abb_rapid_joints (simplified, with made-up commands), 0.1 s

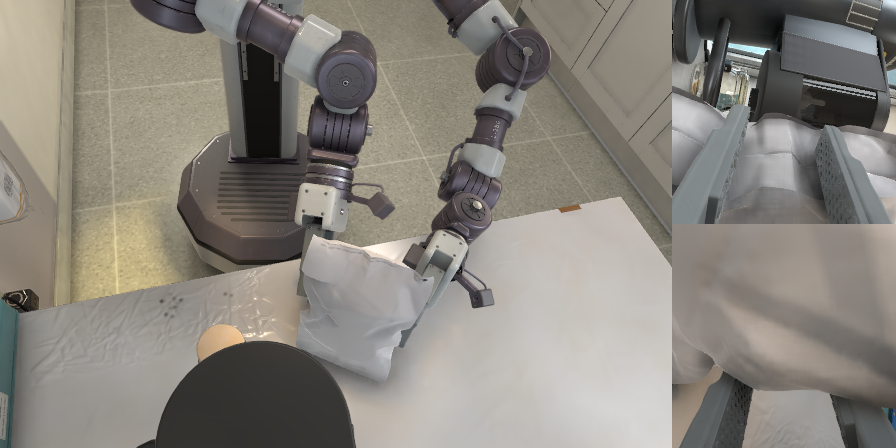R joints 98 -19 -111 61 -74 -39 -76, 694 97 117, 83 -15 -54, 48 -30 82, 43. L joints 62 45 -93 73 34 10 -11, 753 209 131, 82 -55 14, -12 7 99, 46. Torso joints 580. Camera 961 58 693, -54 11 -83, 6 99 10
T_ROB_R: MoveAbsJ [98.4,-18.8,-111.2,60.9,-74.0,-39.3,-76.0], v10, fine, tool0;
T_ROB_R: g_MoveTo 42.7;
T_ROB_L: MoveAbsJ [62.5,45.0,-92.9,72.7,33.7,9.9,-11.0], v10, fine, tool0;
T_ROB_L: g_MoveTo 46.0;
Set_torso [580.3];

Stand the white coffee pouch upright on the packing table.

T_ROB_R: MoveAbsJ [97.9,-19.2,-111.5,60.3,-73.9,-39.7,-75.8], v40, fine, tool0;
T_ROB_R: g_MoveTo 42.6;
T_ROB_L: MoveAbsJ [61.9,44.4,-92.7,71.6,34.2,10.9,-10.9], v50, fine, tool0;
T_ROB_L: g_MoveTo 45.7;
